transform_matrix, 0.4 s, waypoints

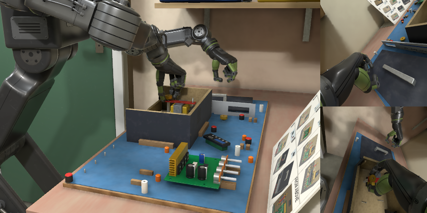R 387 22 88, 0 -1 -100, 55 83 -1, 33, tips 15 22 124, 24 70 125, 6 70 125, -10 40 64, -22 40 57. L 582 240 86, 13 -12 -98, -75 63 -17, 11, tips 18 -28 106, 18 -66 108, 6 -43 74, -10 -40 66, -22 -39 60. Base. Camera 500 -1087 390, -12 95 -29, 99 12 -1
right matrix: -0.833 0.554 0.001 0.387 0.554 0.833 -0.010 0.022 -0.006 -0.007 -1.000 0.088; gripper: 0.033; thumb: 0.015 0.022 0.124; index: 0.024 0.070 0.125; middle: 0.006 0.070 0.125; ring: -0.010 0.040 0.064; little: -0.022 0.040 0.057
left matrix: -0.643 -0.754 0.130 0.582 -0.765 0.633 -0.117 0.240 0.005 -0.175 -0.985 0.086; gripper: 0.011; thumb: 0.018 -0.028 0.106; index: 0.018 -0.066 0.108; middle: 0.006 -0.043 0.074; ring: -0.010 -0.040 0.066; little: -0.022 -0.039 0.060
base: 0.000 0.000 0.000

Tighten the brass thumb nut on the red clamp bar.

right matrix: -0.999 0.035 -0.002 0.389 0.035 0.999 0.000 0.022 0.002 0.000 -1.000 0.089; thumb: 0.015 0.023 0.124; index: 0.024 0.071 0.125; middle: 0.006 0.071 0.125; ring: -0.010 0.040 0.066; little: -0.022 0.040 0.058
left matrix: -0.643 -0.754 0.130 0.582 -0.766 0.633 -0.116 0.240 0.005 -0.174 -0.985 0.086; middle: 0.006 -0.043 0.075; little: -0.021 -0.039 0.060
